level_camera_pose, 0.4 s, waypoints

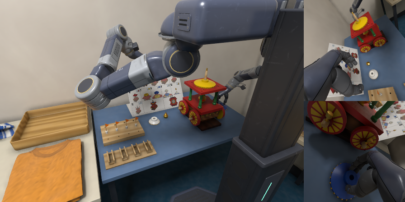R 499 632 1055, -1 100 0, -99 -1 -10, 36, tips 14 13 124, 24 64 126, 6 65 126, -10 40 66, -22 39 60. L -50 302 798, 0 100 0, -81 0 -59, 54, tips 15 -12 124, 24 -81 125, 7 -82 125, -10 -40 66, -21 -39 59. Base. Camera 625, -1 49 87, 100 2 0
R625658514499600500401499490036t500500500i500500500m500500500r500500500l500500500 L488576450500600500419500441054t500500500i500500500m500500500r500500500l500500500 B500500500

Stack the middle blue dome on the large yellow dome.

R625659514500600500401500490021t501504500i500499499m500489500l501500499 Ll500500499
